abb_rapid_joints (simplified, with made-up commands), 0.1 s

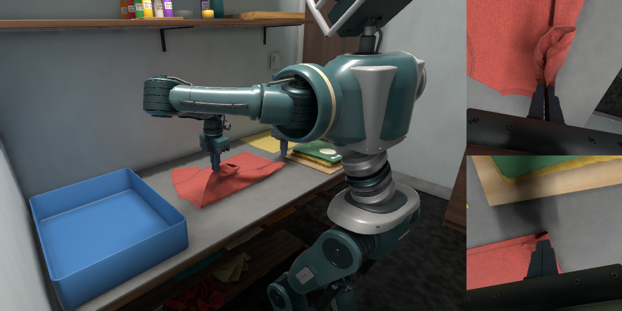R joints 66 37 -84 101 -110 86 -34, 435 -148 66, -1 -1 -100, -99 -12 1, 0. L joints 100 53 -117 113 -92 69 -23, 410 234 126, 0 0 -100, -99 -12 0, 4. Torso joints 418. Base. Camera -380 723 570, 74 -54 -40, -60 -80 -4
T_ROB_R: MoveAbsJ [65.7,37.5,-84.0,100.6,-110.3,85.8,-33.7], v10, fine, tool0;
T_ROB_R: g_MoveTo 0.0;
T_ROB_L: MoveAbsJ [99.9,53.1,-117.4,113.5,-92.4,69.5,-23.5], v10, fine, tool0;
T_ROB_L: g_MoveTo 4.1;
Set_torso [418.2];
Set_base [0.0,0.0,0.0];

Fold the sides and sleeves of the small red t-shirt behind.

T_ROB_R: MoveAbsJ [66.1,37.6,-83.7,101.0,-109.9,86.4,-33.5], v20, fine, tool0;
T_ROB_R: g_MoveTo 7.0;
T_ROB_L: MoveAbsJ [100.6,53.7,-117.1,114.6,-92.1,70.2,-23.0], v50, fine, tool0;
T_ROB_L: g_MoveTo 6.4;
Set_base [0.1,0.0,0.0];
